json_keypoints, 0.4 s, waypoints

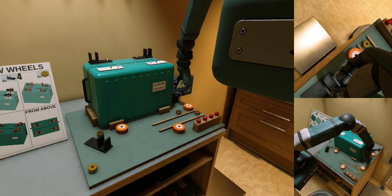R 564 -315 90, 60 -2 -80, -80 2 -60, 19, tips 15 30 125, 21 64 125, 4 64 125. Base. Camera 57 334 399, 69 -60 -41, -65 -76 1
{"arm": {"points": [492.2, -313.2, 186.3, 580.1, -315.5, 102.3, 548.7, -314.6, 78.6], "thumb": [15.3, 29.7, 124.6], "index": [21.3, 63.8, 125.3], "middle": [4.1, 64.2, 125.0]}, "base": [0.0, 0.0, 0.000]}

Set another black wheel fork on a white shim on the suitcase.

{"arm": {"points": [492.5, -310.4, 137.0, 580.2, -313.0, 52.9, 548.9, -312.0, 29.4], "thumb": [15.4, 29.7, 124.6], "index": [21.2, 63.5, 125.3], "middle": [4.1, 64.1, 125.0]}}
